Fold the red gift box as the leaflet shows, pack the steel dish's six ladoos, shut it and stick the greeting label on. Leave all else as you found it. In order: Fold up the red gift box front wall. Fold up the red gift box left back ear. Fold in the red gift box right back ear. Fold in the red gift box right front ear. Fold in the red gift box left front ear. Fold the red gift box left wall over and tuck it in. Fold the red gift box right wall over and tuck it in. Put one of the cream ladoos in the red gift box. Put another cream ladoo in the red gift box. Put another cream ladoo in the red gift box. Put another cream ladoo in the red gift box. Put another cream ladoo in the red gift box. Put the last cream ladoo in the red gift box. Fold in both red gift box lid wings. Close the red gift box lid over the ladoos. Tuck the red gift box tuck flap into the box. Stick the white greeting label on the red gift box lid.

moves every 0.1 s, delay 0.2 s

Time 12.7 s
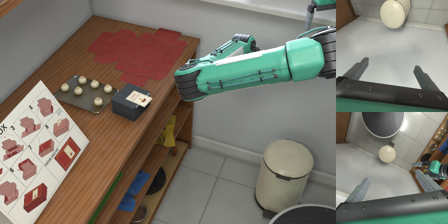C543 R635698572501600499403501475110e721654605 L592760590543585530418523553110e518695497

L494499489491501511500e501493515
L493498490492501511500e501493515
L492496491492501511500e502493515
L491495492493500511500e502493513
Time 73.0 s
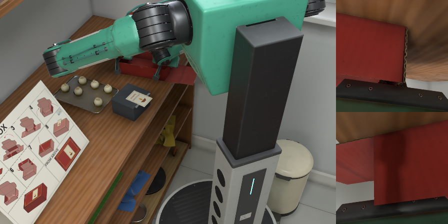C543 R501790638519575564404500528001e573712625 L451785651518571568403500526016e408706536

hold
hold
L500501500500500500491
hold
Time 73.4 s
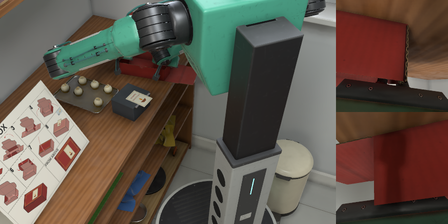C543 R501790638519575564404500528001e573712625 L451785651518569570403500525016e409707534

L500500500
L501500500501500500500
hold
hold
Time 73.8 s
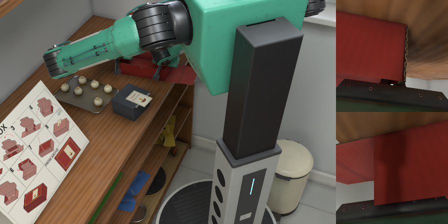C543 R501790638519575564404500528001e573712625 L450785651518570569403500525006e409707535

L501501500
L501505500
L501510500
L501515500
L501519500500500500497
L501522500
L500524500
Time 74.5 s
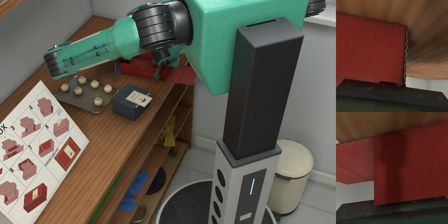C543 R501790638519575564404500528001e573712625 L450785651518569570403500525007e409707535

L500526500
L500527500501500500508
hold
hold
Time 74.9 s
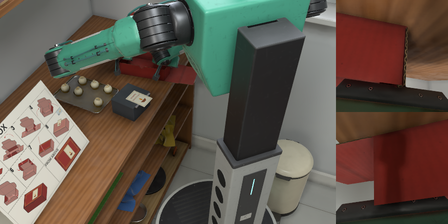C543 R501790638519575564404500528001e572712625 L450786651518570569403500526006e409707536

L501523502
hold
hold
hold
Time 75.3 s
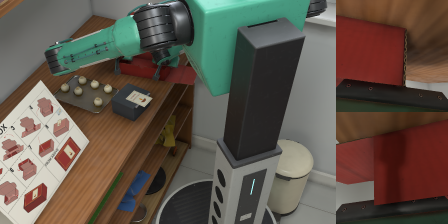C543 R501790638519575564404500528001e573712625 L450787651517573566403500526007e409706538

R503504501 L501509502e504511492
R503502501 L501498502e500506491
R500501504503499499500 L498496504506499498500e501506492
R497501509503498500500 L494496506505497499500
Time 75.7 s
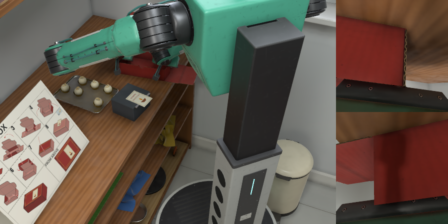C543 R501790638519575564404500528001e573712625 L450787651517573566403500526007e409705537

R492501515503496500500 L488498509503496499500
R486502522503494499500 L482499513503494499500
R480503528503493499500 L476500516502492500500
R477503531502492500500e483492498 L473500517502491501500
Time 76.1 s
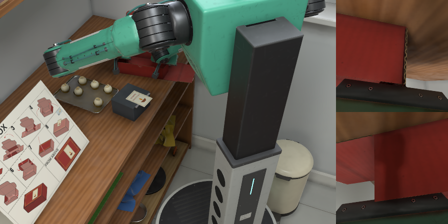C543 R498790642516575565403500523001e572711626 L447786653516570569402500522007e409706536

R475503533503492500500e481491497 L472500518502491501500
R476502532503492500500e481494494 L472500517502491500500
R478502529502492500500e483497493 L475500515501492500500
R481502525502493500500e484498492 L479500513501493501500
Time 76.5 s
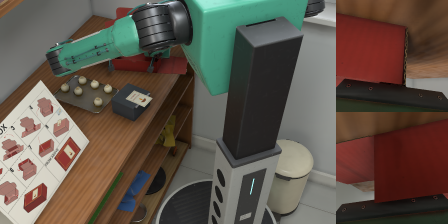C543 R487790655508574566401500512001e566707626 L435785660507570571400500510007e410707538

R487502518503495500500e487499493 L485500509501495501500
R493502511503497500500 L491501506501496501500
R498502506 L495505503
R500502503 L498510501
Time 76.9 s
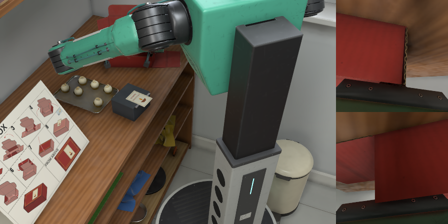C543 R479790664502574567400500503001e561705624 L428785664502570572400501502006e412707541

hold
L499510500
hold
hold
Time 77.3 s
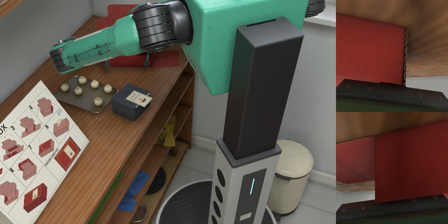C543 R479790665502575566400500502001e560705623 L427786665501571571400500501006e412707542

R501500501504500500539
hold
R501500501
R501500500501500500500
R503500495496500501500
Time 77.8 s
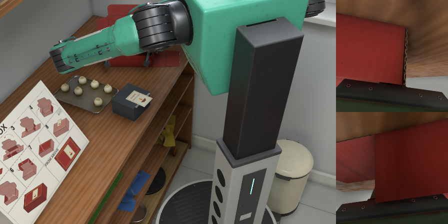C543 R479790665502574567400500502040e560705623 L427786665501571571400500501006e412707542

R504499489490499502500
R505497484485499502500
R505496482482499502500
R504498480481499502500
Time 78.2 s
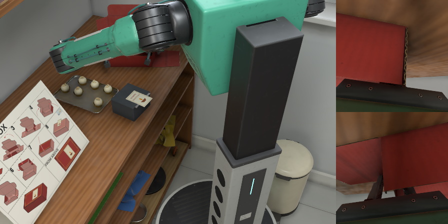C543 R480789661500581559400499502040e563705625 L427786665501571571400500501006e412707542

R502500480481499502500e510498506
R496501480481499502500
R489502483481500502500
R478503488483499504500
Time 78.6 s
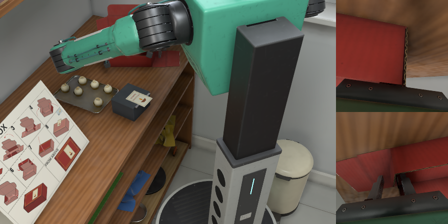C543 R481789653497594535400497501040e569704629 L427786665501571571400500501006e412707542

R468502495485499507500
R467500495487499510500
R471498490489499513500
R476497483492499511500
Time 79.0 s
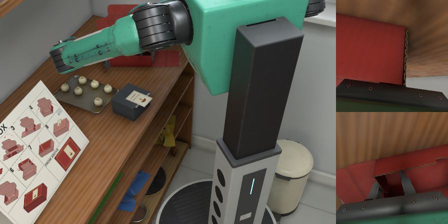C543 R471789649490599511401489502040e564705625 L427786665501571571400500501006e412707542

R480498479495499507500
R487500484e494500495
R495500494499500501500
hold
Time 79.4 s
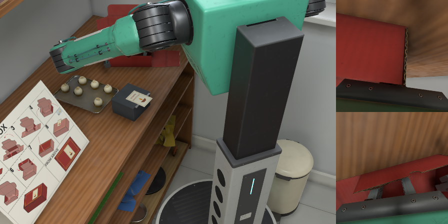C543 R461789642477597501403477502040e561708621 L427786665501571571400500501006e412707542

hold
R504486506500500499532
R510471514500500497500
R522462519500501494500
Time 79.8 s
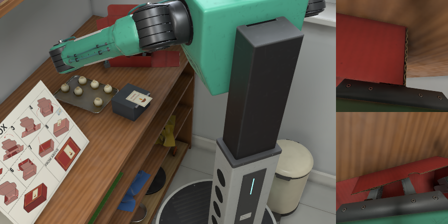C543 R461787642477597501403477502052e560707622 L427786665501570571400500501006e412707542

R533463519499500492500
R544475516499500493500e533485524
R553489511500500495500
R557501508500500495500
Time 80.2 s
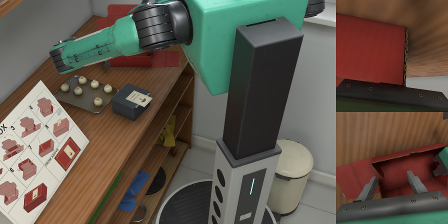C543 R470773649485599500401485502072e566701629 L427786665501570571400500501006e412707542

R556510506499500495500
R548524504499500495500
R539537503500500494500e521511498
R528541502500500495500e508512495
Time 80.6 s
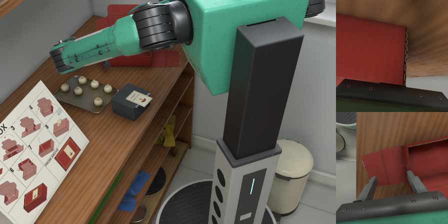C543 R494775652491600500400491502072e586701637 L427786665501570571400500501006e412707542

R518537502500500496500
R510526501
R503514499
R500505500
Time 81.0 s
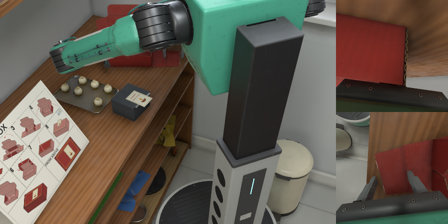C543 R505791653498600500400498502072e592706635 L427786665501570571400500501006e412707542

hold
hold
R494503500500499501500
R489502501500498502500
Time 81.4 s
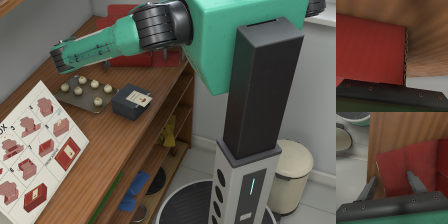C543 R505792653498600500400498502072e592707634 L427786665500570571400500501006e412707543

R488502501500498502500
R489502501
R493499500
R496496500
